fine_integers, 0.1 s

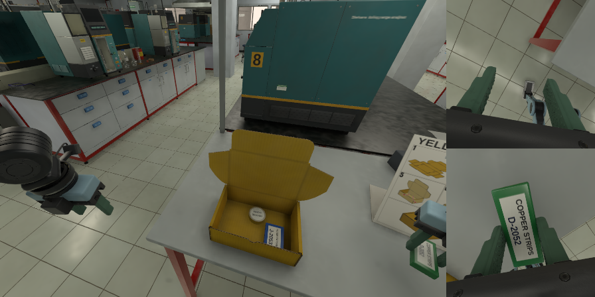R 350 -455 967, -1 -2 -100, -68 -73 2, 39. L 412 328 1012, 18 0 -98, 0 -100 1, 60. Base. Camera 167 2 1391, 80 2 -60, 2 -100 0
34962,-45545,96677,29009,-11377,26,3888,41210,32791,101202,31242,71,2811,5992,0,0,0

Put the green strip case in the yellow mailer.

36900,-42110,96781,29836,-9347,-408,2843,41214,32801,101185,31236,70,2806,5992,3,-9,0
